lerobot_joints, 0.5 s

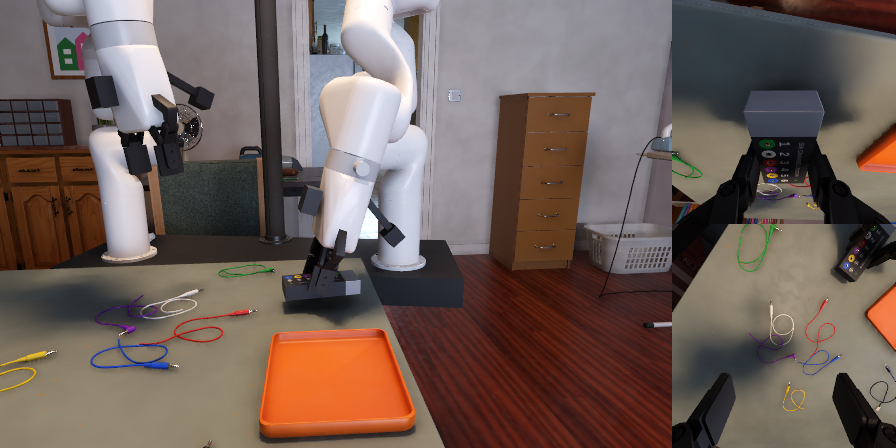R joints 27 5 7 104 6 69 -110, 468 -20 1010, -4 11 -99, 61 79 7, 89. L joints -32 -9 46 148 40 35 91, 440 202 851, 10 -30 -95, 94 33 0, 44. Camera 1050 296 1074, -97 -11 -24, -11 99 -1
{"right_j1.pos": 27.4, "right_j2.pos": 5.3, "right_j3.pos": 7.4, "right_j4.pos": 104.1, "right_j5.pos": 6.1, "right_j6.pos": 68.8, "right_j7.pos": -110.1, "right_grip.pos": 100, "left_j1.pos": -31.9, "left_j2.pos": -9.4, "left_j3.pos": 46.0, "left_j4.pos": 147.7, "left_j5.pos": 40.4, "left_j6.pos": 35.4, "left_j7.pos": 90.8, "left_grip.pos": 50}

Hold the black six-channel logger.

{"right_j1.pos": 27.4, "right_j2.pos": 5.4, "right_j3.pos": 7.4, "right_j4.pos": 104.0, "right_j5.pos": 6.2, "right_j6.pos": 68.9, "right_j7.pos": -110.1, "right_grip.pos": 100, "left_j1.pos": -32.1, "left_j2.pos": -4.9, "left_j3.pos": 46.9, "left_j4.pos": 148.3, "left_j5.pos": 38.9, "left_j6.pos": 30.7, "left_j7.pos": 90.1, "left_grip.pos": 39}
